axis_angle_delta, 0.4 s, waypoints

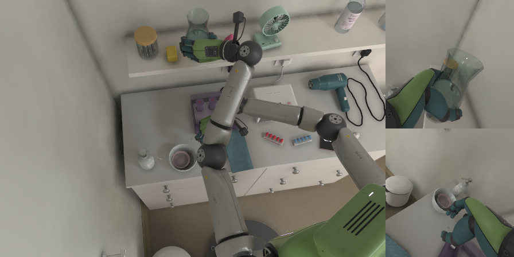R 559 140 124, 0 4 -100, -12 99 4, 40, tips 15 20 124, 23 74 126, 7 74 125, -10 40 66, -22 40 59. L 780 133 495, 85 2 -53, 1 -100 -2, 70, tips 17 -4 124, 21 -88 124, 4 -90 126, -13 -93 122, -28 -91 109. Camera 134 346 1272, 39 -12 -91, -29 -96 1

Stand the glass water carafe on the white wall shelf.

right position: 0.0 0.0 0.0; gripper: 4.0; thumb: 0.0 0.0 0.0; index: 0.0 0.0 0.0; middle: 0.0 0.0 0.0; ring: 0.0 0.0 0.0; little: 0.0 0.0 -0.1
left position: 3.8 -2.1 -1.8; rotation: -0.75 -0.66 -0.01 0.7; gripper: 5.5; thumb: 0.1 -3.9 -0.6; index: 0.0 2.1 -0.1; middle: 0.0 1.3 -0.2; ring: 0.0 0.5 0.0; little: 0.0 0.2 0.1
